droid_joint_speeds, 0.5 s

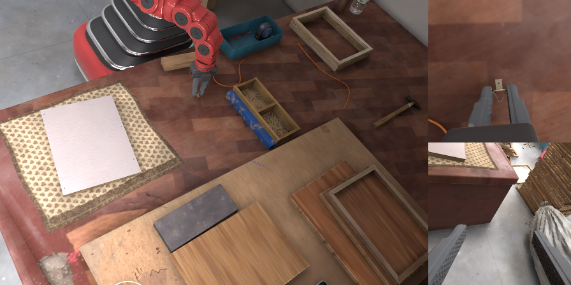R joints 28 -7 -7 33 45 -34 86, 455 -46 199, 49 68 -55, 87 -40 28, 80. L joints 117 2 -16 24 -33 -34 -48, 40 527 51, 0 0 -100, 95 -31 0, 17. Torso joints 490. Camera 624 1158 1042, -43 -36 -83, -81 55 19

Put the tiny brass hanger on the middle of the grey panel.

[0.00, 0.00, 0.00, 0.00, 0.00, 0.00, 0.00, 0.00, -0.31, 0.00, -0.11, -0.01, -0.23, 0.01, 0.12, 0.81, 0.000]
